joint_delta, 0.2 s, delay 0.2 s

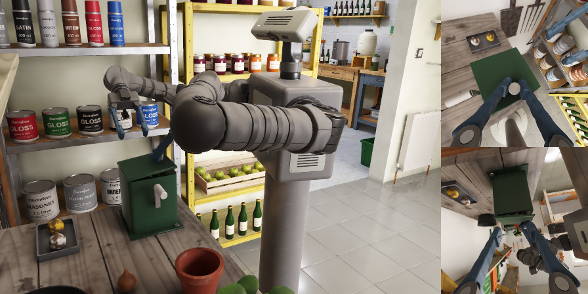R joints 74 49 -60 96 -79 95 93, 495 -105 1125, -21 80 -56, -97 -26 0, 60. L joints 102 31 -85 139 -144 103 59, 425 16 1091, 55 -25 -80, -33 -94 7, 15. Camera 450 990 1452, -20 -92 -33, -98 21 2

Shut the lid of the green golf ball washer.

R500500500499500500499500 L498467440513437521523486
